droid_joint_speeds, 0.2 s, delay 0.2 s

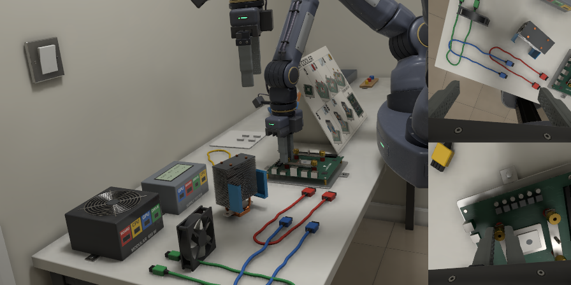R joints -23 55 2 105 -36 34 86, 412 -20 55, 0 0 -100, -50 -87 0, 14. L joints -11 13 -15 88 -17 78 0, 443 303 342, 0 0 -100, 0 -100 0, 110. Torso joints 565. Base. Camera 320 1186 500, 22 -93 -31, -98 -20 -10

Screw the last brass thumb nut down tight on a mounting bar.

[-0.46, 0.06, -0.57, 0.01, 0.81, -0.15, 1.60, 0.92, 0.00, 0.00, 0.00, 0.00, 0.00, 0.00, 0.00, 0.00, 0.000, 0.000, 0.000, 0.00]
